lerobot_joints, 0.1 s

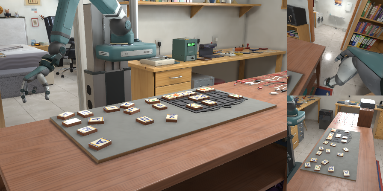R joints 72 43 115 -22 40, 262 -542 67, 45 -10 -89, -23 -97 0, 48, tips 15 4 124, 15 89 126, 6 44 74. Torso joints 690. Base. Camera 1416 -848 384, -78 57 -27, 59 81 -1
{"j1.pos": 72.0, "j2.pos": 43.2, "j3.pos": 114.7, "j4.pos": -22.5, "j5.pos": 40.4, "grip.pos": 50, "thumb_x.pos": 15.4, "thumb_y.pos": 4.0, "thumb_z.pos": 124.3, "index_x.pos": 15.4, "index_y.pos": 89.1, "index_z.pos": 125.6, "middle_x.pos": 5.7, "middle_y.pos": 44.0, "middle_z.pos": 73.7, "t1.pos": 690.4, "forward.pos": 0.0, "left.pos": 0.0, "turn_left.pos": 0.0}

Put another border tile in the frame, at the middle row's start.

{"j1.pos": 71.4, "j2.pos": 43.2, "j3.pos": 114.3, "j4.pos": -22.1, "j5.pos": 40.5, "grip.pos": 49, "thumb_x.pos": 15.4, "thumb_y.pos": 4.3, "thumb_z.pos": 124.3, "index_x.pos": 15.5, "index_y.pos": 88.9, "index_z.pos": 125.6, "middle_x.pos": 5.7, "middle_y.pos": 44.0, "middle_z.pos": 73.8, "t1.pos": 690.4, "forward.pos": 0.0, "left.pos": 0.0, "turn_left.pos": 0.0}
